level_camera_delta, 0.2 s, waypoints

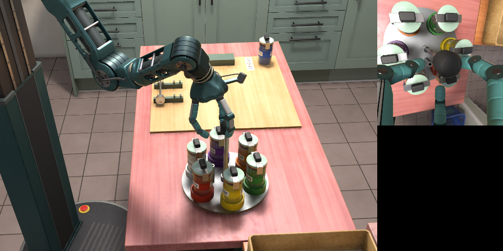R 66 767 966, 23 93 -29, -39 -18 -90, 56, tips 0 -35 152, 34 20 153, -30 17 152. Base. Camera 962, -1 61 79, 100 2 0

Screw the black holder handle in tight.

R520490496500500500498t500500500i497498499m500500500
